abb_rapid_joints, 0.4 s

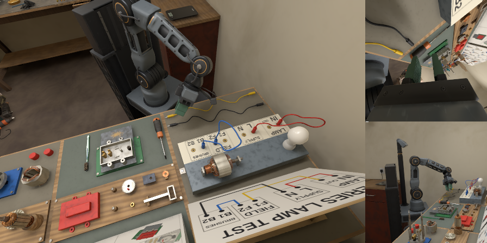R joints -2 -5 124 -39 75 -19, 361 -103 115, -10 -61 -79, 62 -66 43, 28. Torso joints 311. Base. Camera 677 -396 643, -42 40 -82, 76 65 -8
MoveAbsJ [-2.1,-5.3,123.5,-38.8,74.9,-19.4], vmax, fine, tool0;
g_MoveTo 27.5;
Set_torso [311.2];
Set_base [0.0,0.0,0.0];

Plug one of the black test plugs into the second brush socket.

MoveAbsJ [-2.0,5.3,123.8,-39.5,84.5,-35.8], vmax, fine, tool0;
